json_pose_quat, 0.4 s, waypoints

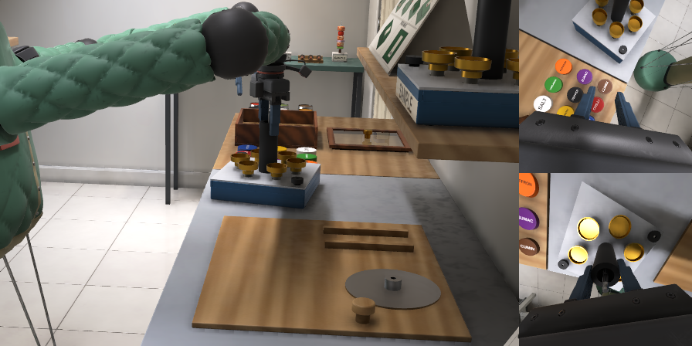R 640 327 157, 1 1 -100, 50 -87 0, 43. L 571 599 198, 12 -47 -88, -97 -25 1, 37. Base. Camera 712 -1442 547, -5 96 -27, 100 6 3
{"right": {"position": [0.640, 0.327, 0.157], "rotation": [0.002, -0.966, -0.258, -0.005], "gripper": 0.043}, "left": {"position": [0.571, 0.599, 0.198], "rotation": [0.154, 0.767, -0.592, 0.194], "gripper": 0.037}, "base": [0.000, 0.000, 0.000]}

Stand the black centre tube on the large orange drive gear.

{"right": {"position": [0.641, 0.327, 0.155], "rotation": [0.001, -0.966, -0.259, -0.004], "gripper": 0.060}}
